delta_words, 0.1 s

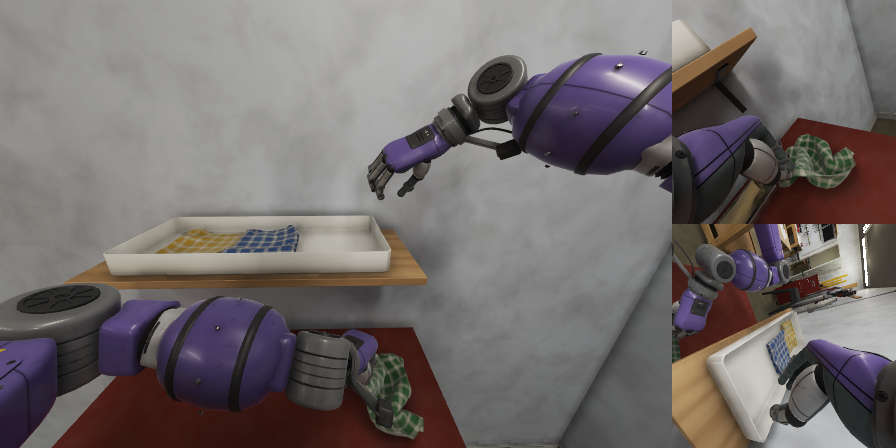R 115 97 457, -11 80 59, -98 0 -19, 30, tips 15 24 124, 21 69 126, 4 69 125, -12 70 122. L 52 432 305, 7 99 12, -44 14 -89, 0, tips 15 -43 125, 22 -50 125, 4 -51 126, -13 -47 122. Base. Head 0 20. Camera 620, 0 34 94, 100 0 0

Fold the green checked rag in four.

R right 0 close 1t500500500i500501500m500500500r500500500 L left 11 up 39 near 10 tipnear 1 ccw 5 tipleft 1t502477490i498511495m501508496r500499500 B500500500
